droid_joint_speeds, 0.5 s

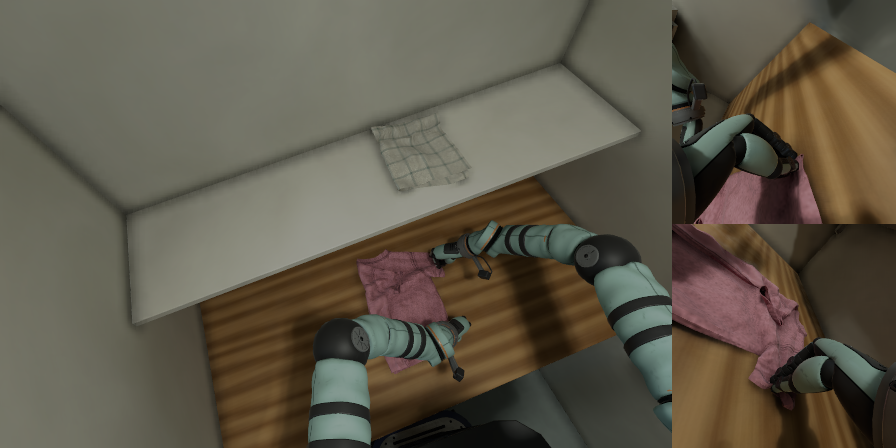R joints 81 33 -134 56 25 28 64, 560 -172 14, 2 3 -100, 52 85 4, 0, tips 11 35 106, 18 40 105, 1 42 106. L joints 90 5 -124 84 21 -26 109, 364 -126 14, 1 -3 -100, -44 90 -3, 0, tips 12 -31 105, 17 -42 105, 3 -39 105. Torso joints 341. Base. Camera 190 138 1003, 52 -5 -85, -28 -95 -11

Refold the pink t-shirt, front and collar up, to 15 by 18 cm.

[0.12, 0.12, 0.08, 0.24, -0.10, -0.16, 0.16, 1.00, 0.000, 0.000, 0.000, 0.000, 0.000, 0.000, 0.000, 0.000, 0.000, -0.04, 0.12, 0.09, 0.15, -0.10, -0.12, 0.02, 1.00, 0.000, 0.000, 0.000, 0.000, 0.000, 0.000, 0.000, 0.000, 0.000, 0.000, 0.000, 0.000, 0.000]
